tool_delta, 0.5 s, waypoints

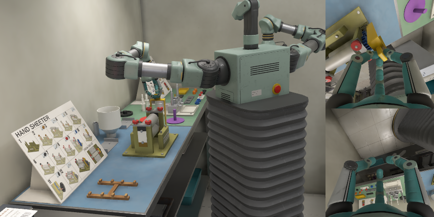R 553 399 2039, 0 100 0, -90 0 -43, 30, tips 0 -19 147, 21 13 147, -21 12 147. L -64 456 1798, 23 97 8, 19 -13 97, 8, tips 0 18 148, 7 -6 145, -8 -5 145. Base. Camera 669, -2 28 96, 100 7 0

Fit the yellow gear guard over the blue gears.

R500500500500500500499t500500500i500500500m499500499 L502498507500500500492t500488495i496506497m503508496 B500500500
